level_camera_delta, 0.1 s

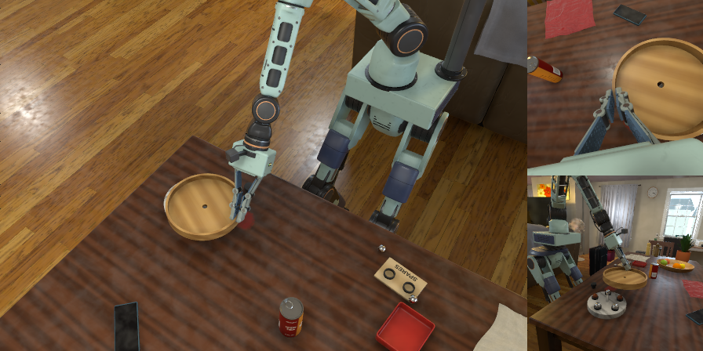R -71 1016 739, -25 84 -49, -89 0 46, 6. Camera 1147, 0 76 65, 100 1 0

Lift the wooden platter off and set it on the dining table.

R532502458500491500494
